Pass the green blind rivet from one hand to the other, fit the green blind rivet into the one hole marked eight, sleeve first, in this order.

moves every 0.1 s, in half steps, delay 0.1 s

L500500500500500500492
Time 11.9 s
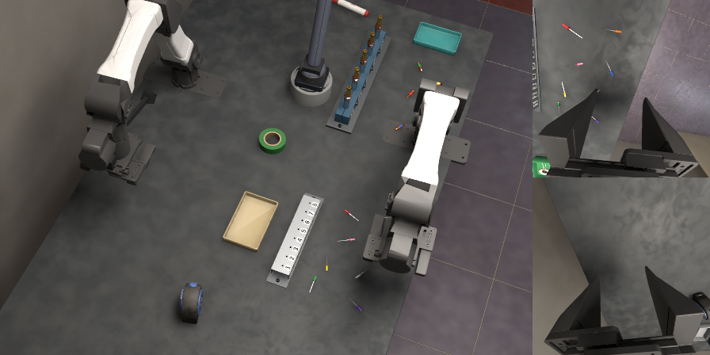C556 R440886525502600504596500471075 L582891481500600502596500471075

R511500497499494496500 L487504498
R530498491495484489500 L465508495496502501485
R555498483490470481500 L439514489493504501500
R580496476486458474500 L414520486490506501491
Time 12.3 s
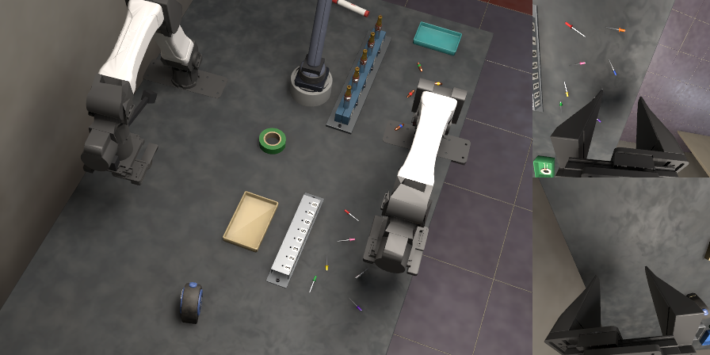C556 R445886523508600501598493480075 L576892481499600500595500469058

R592496472484452471500 L398524484487506501500
R594494473481450469500 L394526483487506501492
R595492472478448468500 L394524483489508503500
R595492472478450468500 L397524483490508504500
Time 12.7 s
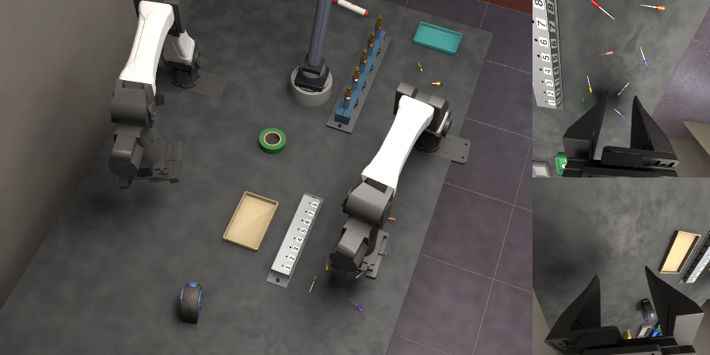C556 R462886518528596496595473514075 L556897477498600492594499465041

R595490472478450468500 L408530483490506504500
R597492471478450468500 L427538482494504503500
R592494469476452470500 L455540485
R587498472478456471500 L476534490500502500500
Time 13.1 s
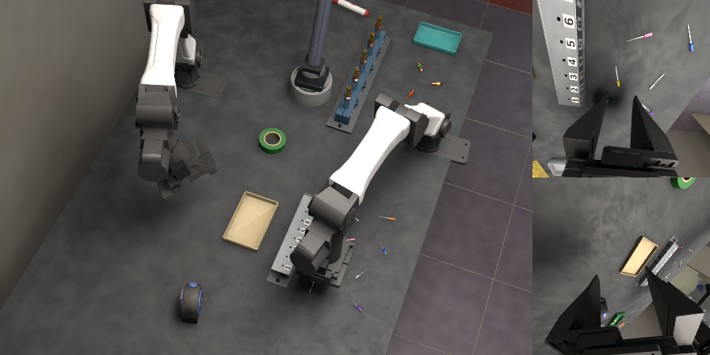C556 R480884513548587495578459547075 L542903474495599488593500463041

R571498476481466477500 L490522493
R550500482488476484500
R528498489493486490500 L496506499
hold
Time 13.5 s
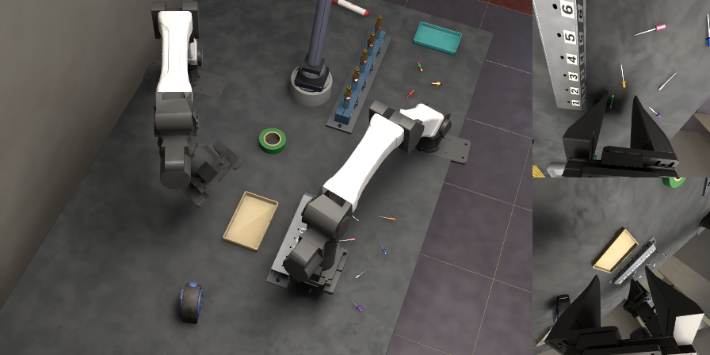C556 R490884510559581497564456563075 L541905473495599488593500462041

L500504497
hold
L497506500499500499479
L493508496
L487516490501500499500
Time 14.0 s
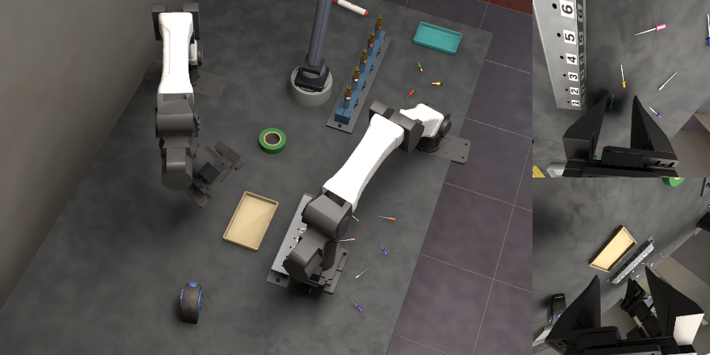C556 R491884510559580496563456564075 L541905473495599487593500462024

L479520484
L476524478
L481524480
L489522480500500500500
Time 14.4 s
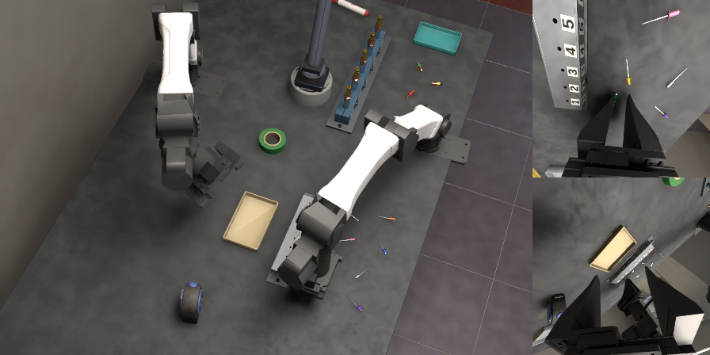C556 R491884510559580496563456564075 L538909470495599487593500462020

L496520487
L500516500503500497480
L501516504
hold
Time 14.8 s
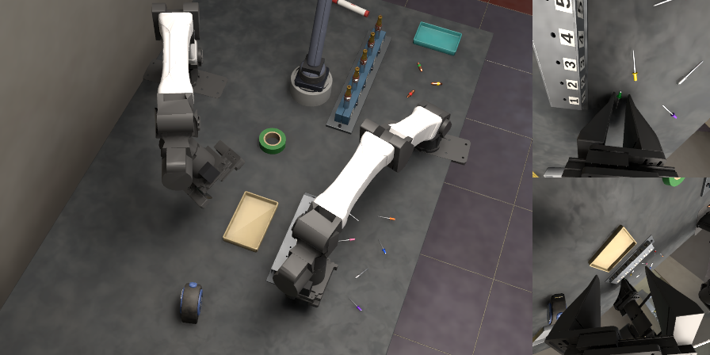C556 R491884510559580496563456564075 L536911468494599487593500462010

L507514502503500497500
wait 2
R519500493496490496500 L506492506
R534500489489480491500 L510466510501502499500
R553498485483470486500 L511440523500510511500
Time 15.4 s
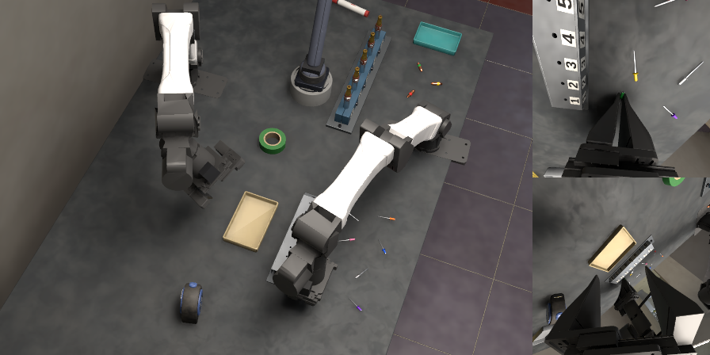C556 R492884509561579497560456567075 L537909468495599488593500462007

R564494486479464481500 L506424538497522525500
R571494481476460478500 L503426552491532539500
R572494483476460478500 L498442552485538548500
R572496483476462476500 L496466557481544549500
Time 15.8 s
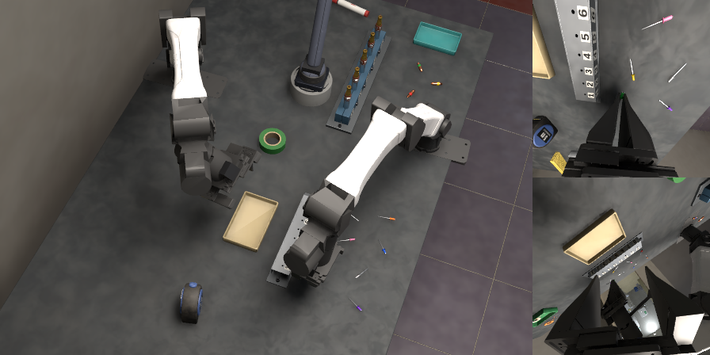C556 R504883506570572502538461584075 L538899476477597488585514449007

R572496483476462476500 L499484559479546548500
R574496481475462474500 L500492561478546546500
R577494482474462475500 L500496561474546545500
R575498486475464474500 L500496558470544543500
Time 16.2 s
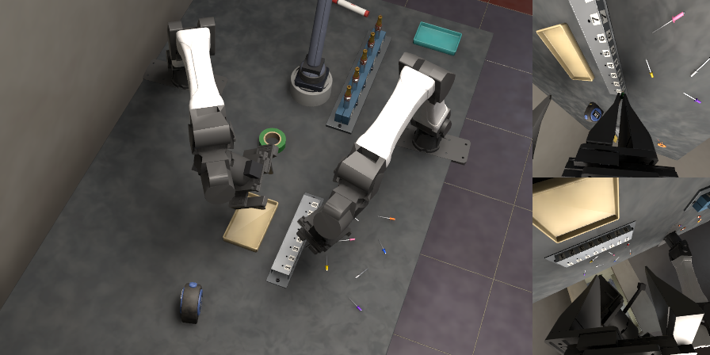C556 R517881503579561510510472595075 L538895487445583488559528424007

R574504487476468476500 L500494558468544542500
R562518493483478483500 L500492555468542539500
R551526498489486488500 L501494552468540536500
R537524501 L502498542474530528500
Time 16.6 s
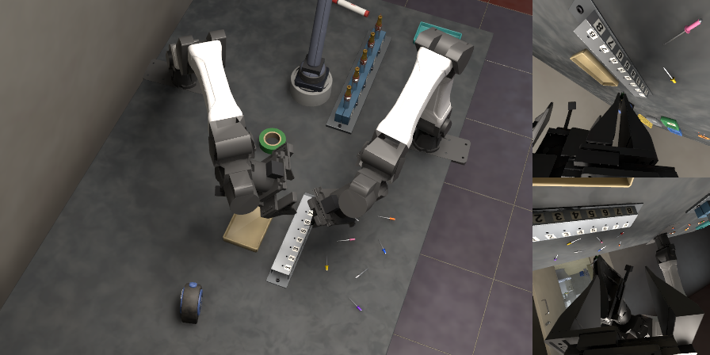C556 R530883501584552517489485598075 L537893498422563491528522406007

R524522502 L502500531483520520500
R511518503 L501500518488512511500
hold
hold
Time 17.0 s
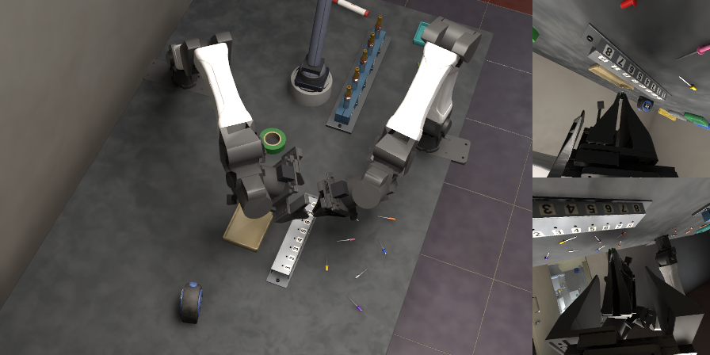C556 R533886501584551518487487598075 L537893503415553495514514402007

hold
hold
R504512499503500497489
R504522493506498494478
R510532493507496490500
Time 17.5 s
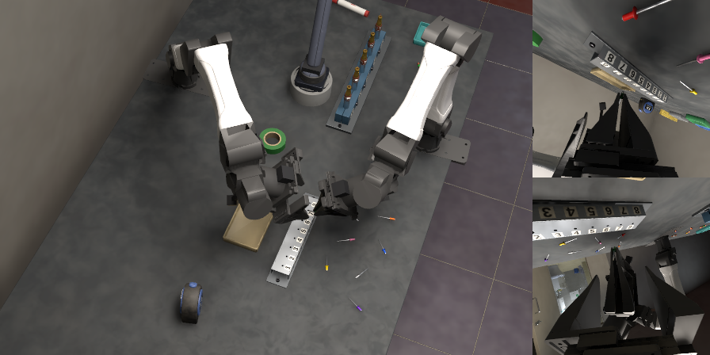C556 R533887501585550518487487598064 L538893503415553495514514402007

R511534492509496489489
R509530492509498489500
R506522492507498490489
R504516493
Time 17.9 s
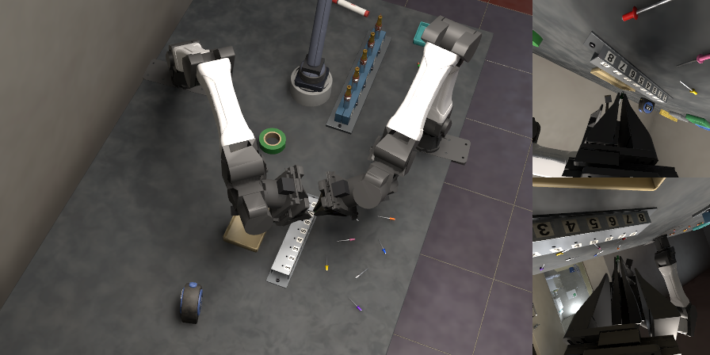C556 R535893500587543523484482597033 L538893503415553495514514402007

R504510496501500496500
R501506496
hold
R500504500501500499500
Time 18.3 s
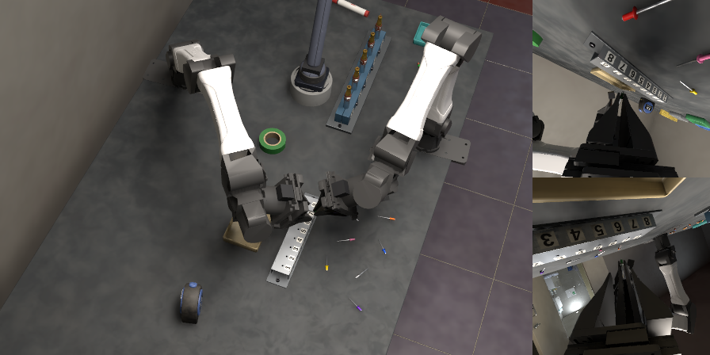C556 R536894499588541523483482597032 L538893503415553495514514402007

hold
hold
R499500501501500499491
R500498503500500497468
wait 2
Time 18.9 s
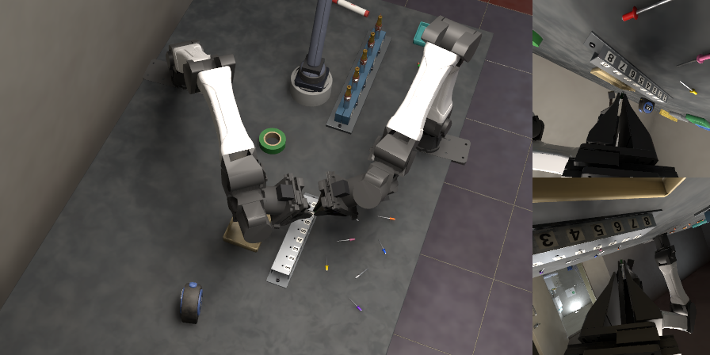C556 R536894500588540524483481597002 L538894503415553495514513402007

hold
hold
hold
L500496503499502504525
hold
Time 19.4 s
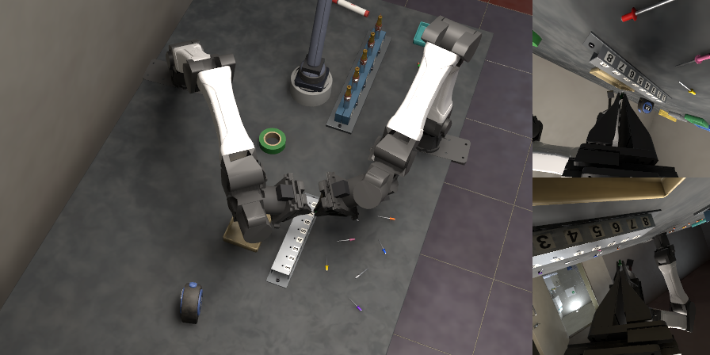C556 R536894500588540524483481597001 L538893503415553495515514402008

hold
hold
R499496501499500504500 L511488500499502501515
R500496506498498513500 L535474502
